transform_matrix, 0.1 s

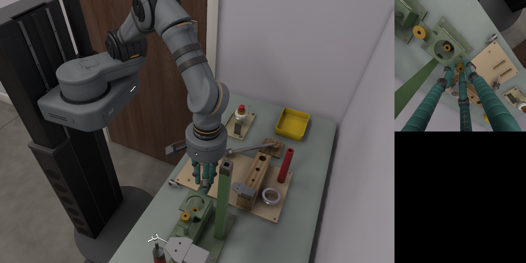R 494 -101 140, 0 -1 -100, -99 14 0, 28. Base. Camera 654 -574 805, -26 68 -68, 93 36 0
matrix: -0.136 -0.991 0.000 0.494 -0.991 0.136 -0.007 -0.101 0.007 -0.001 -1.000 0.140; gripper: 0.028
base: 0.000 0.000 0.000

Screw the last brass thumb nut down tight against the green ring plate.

matrix: -0.482 -0.876 -0.003 0.494 -0.876 0.482 -0.007 -0.100 0.007 -0.001 -1.000 0.140; gripper: 0.015
